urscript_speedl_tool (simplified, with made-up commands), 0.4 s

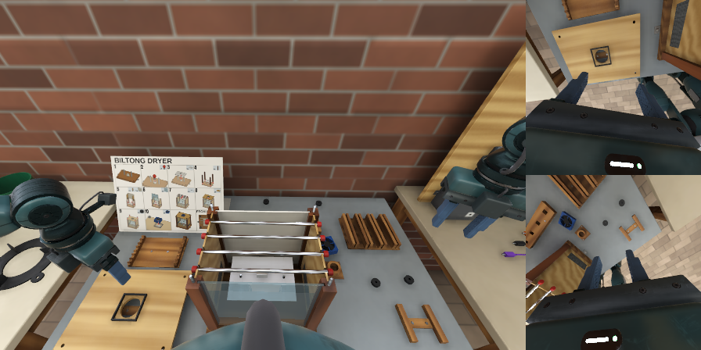R 389 353 260, 0 100 0, 87 0 -48, 44. L -336 446 215, 0 100 -1, 92 0 -40, 86. Base. Head 0 40. Camera 712, 0 64 77, 100 0 0

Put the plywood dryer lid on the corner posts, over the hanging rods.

right: speedl(in_tool([0.000, 0.000, 0.000, 0.00, 0.00, 0.00]), a=5)
right: rq_move(153)
left: speedl(in_tool([-0.030, -0.080, 0.222, 0.00, 0.00, -0.71]), a=5)
left: rq_move(56)
set_base([0.000, 0.000, 0.000])
set_head([0.00, 0.00])
